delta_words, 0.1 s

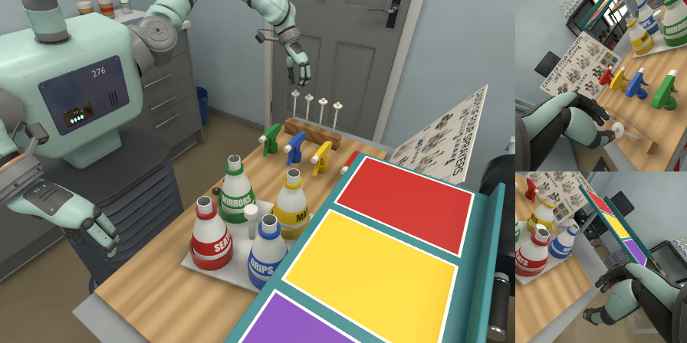R -233 353 257, 0 100 0, 94 0 -34, 38, tips 13 14 105, 20 64 105, 5 65 106. L 113 413 889, 0 100 0, -65 0 76, 17, tips 13 -25 104, 20 -54 105, 5 -54 105. Base. Camera 607, -1 66 76, 100 2 0

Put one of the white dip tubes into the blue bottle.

R right 0 open 1t500500500i500500500m500500500 L left 1 near 1 open 1t500500500i500500500m500500500 B500500500
